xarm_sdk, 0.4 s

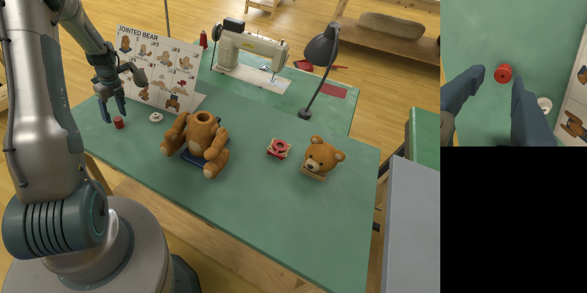R 543 193 921, 0 0 -100, 87 -49 0, 53. Base. Camera -94 -281 1551, 65 6 -75, 17 -98 6
arm.set_servo_cartesian([543.5, 192.7, 920.6, 179.9, 0.2, 60.7])
arm.set_gripper_position(504)
base.move(0.0, 0.0, 0.0)

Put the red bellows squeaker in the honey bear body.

arm.set_servo_cartesian([540.5, 194.0, 900.0, 179.9, 0.2, 60.7])
arm.set_gripper_position(476)
base.move(0.0, -0.1, 0.0)
